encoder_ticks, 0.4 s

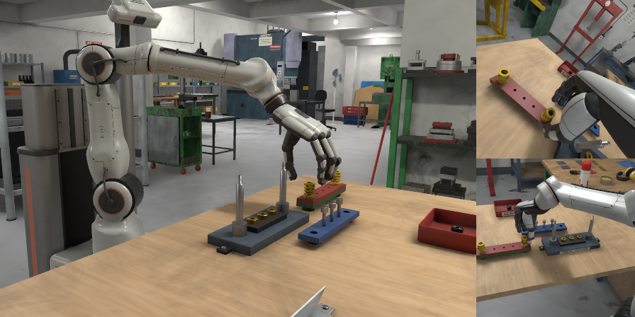R joints -28 -12 111 -30 52 18, 529 228 957, 2 6 -100, 99 10 3, 62, tips 22 23 176, 30 105 178, 6 107 177, -17 110 173, -39 112 155. Torso joints 296. Base. Camera 905 -801 1202, -49 85 -19, 86 50 1
1727,1914,3313,1704,2639,2251,62,22,23,176,30,105,178,6,107,177,-17,110,173,-39,112,155,296,0,0,2048

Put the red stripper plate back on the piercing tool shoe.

1626,2000,3217,1599,2704,2418,47,21,25,176,30,108,178,6,108,178,-17,109,173,-39,112,155,296,0,0,2048
